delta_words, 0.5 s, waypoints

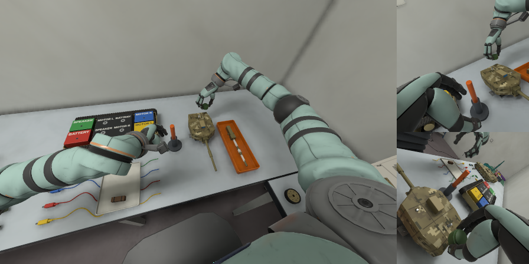R 60 423 491, 0 100 1, -92 0 -39, 25, tips 13 19 104, 17 56 105, 3 57 105. L -87 372 246, 42 89 19, 27 8 -96, 47, tips 13 -10 104, 17 -69 106, 3 -69 105. Base. Head -22 43. Camera 1323, 5 79 61, 100 -6 0

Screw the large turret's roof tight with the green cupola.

R left 29 down 19 near 28 ccw 23 close 14t501517496i500490497m500494498 L right 0 open 1t500501500i500501500m500501500 B500500500
